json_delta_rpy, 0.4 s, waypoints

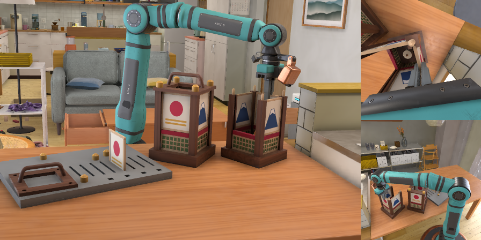R 545 351 221, 0 0 -100, -31 95 0, 5. Camera 1846 -696 519, -86 45 -24, 46 89 3

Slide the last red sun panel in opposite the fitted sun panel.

{"arm": {"position": {"x": 0.4, "y": 0.4, "z": 11.0}, "rotation": {"roll": -0.1, "pitch": 0.1, "yaw": 0.0}, "grip": 0.17}}
